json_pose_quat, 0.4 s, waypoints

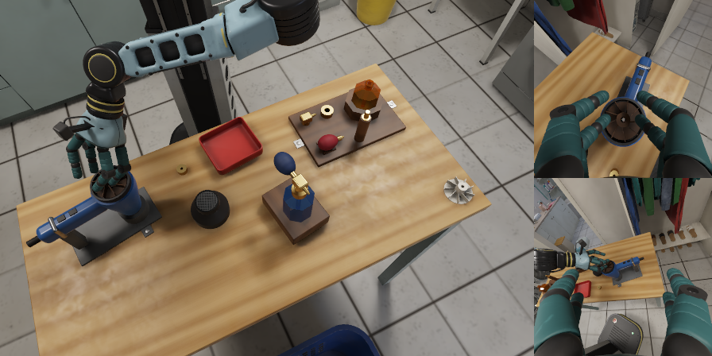R 415 -281 411, 58 56 -60, 44 -83 -34, 112, tips 19 -66 131, 19 66 131, -19 66 131, -19 -66 131. L 524 -21 206, 56 -32 -77, -49 -87 0, 35, tips 19 25 131, 19 -26 131, -19 -25 131, -19 25 131. Base. Camera 833 353 824, -46 -6 -89, -7 100 -4
{"right": {"position": [0.415, -0.281, 0.411], "rotation": [0.255, -0.881, -0.145, -0.371], "gripper": 0.112, "thumb": [0.019, -0.066, 0.131], "index": [0.019, 0.066, 0.131], "middle": [-0.019, 0.066, 0.131], "ring": [-0.019, -0.066, 0.131]}, "left": {"position": [0.524, -0.021, 0.206], "rotation": [0.087, 0.909, -0.241, 0.329], "gripper": 0.035, "thumb": [0.019, 0.025, 0.131], "index": [0.019, -0.026, 0.131], "middle": [-0.019, -0.025, 0.131], "ring": [-0.019, 0.025, 0.131]}, "base": [0.000, 0.000, 0.000]}

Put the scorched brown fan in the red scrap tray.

{"right": {"rotation": [0.254, -0.881, -0.145, -0.371]}, "left": {"position": [0.524, -0.021, 0.192], "rotation": [0.088, 0.910, -0.235, 0.329], "gripper": 0.012, "thumb": [0.019, 0.016, 0.131], "index": [0.019, -0.014, 0.131], "middle": [-0.019, -0.014, 0.131], "ring": [-0.019, 0.014, 0.130]}, "base": [0.000, 0.000, -0.001]}
